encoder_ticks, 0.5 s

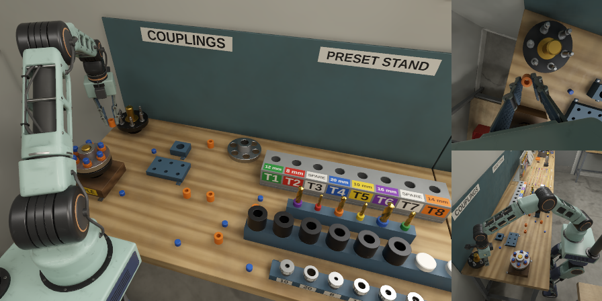R joints -27 49 0 72 1 56 -6, 593 284 105, 5 4 -100, 52 -85 -1, 24. Torso joints 406. Base. Camera -225 -414 797, 72 21 -66, 28 -96 -1
1745,2602,2044,2864,2060,2683,1984,24,406,0,0,2048

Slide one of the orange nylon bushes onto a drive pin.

1812,2621,2045,2772,2061,2759,1918,16,406,0,0,2048
